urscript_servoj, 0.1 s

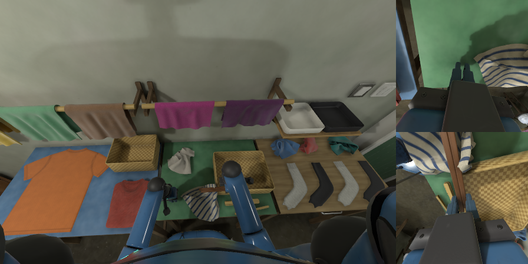R joints -13 -11 116 -6 -106 -77, 359 -175 889, 0 -11 -99, 100 -4 0, 21. L joints -12 -14 104 12 -87 11, 340 114 810, 0 -21 -98, 0 -98 21, 9. Torso joints 765. Base. Head -3 52. Camera 106 -4 1684, 62 -3 -78, -5 -100 0
servoj([-0.2269, -0.1843, 2.0161, -0.1090, -1.8543, -1.3379]) # right
rq_move(198) # right
servoj([-0.2095, -0.2446, 1.8071, 0.2035, -1.5185, 0.1997]) # left
rq_move(231) # left
set_torso([0.765])
set_base([0.000, 0.000, 0.0000])
set_head([-0.0526, 0.8999])

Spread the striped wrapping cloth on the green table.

servoj([-0.2264, -0.1837, 2.0148, -0.1083, -1.8535, -1.3381]) # right
rq_move(214) # right
servoj([-0.2596, -0.2295, 1.8064, 0.2014, -1.5223, 0.2519]) # left
rq_move(187) # left
set_base([0.000, 0.000, -0.0001])
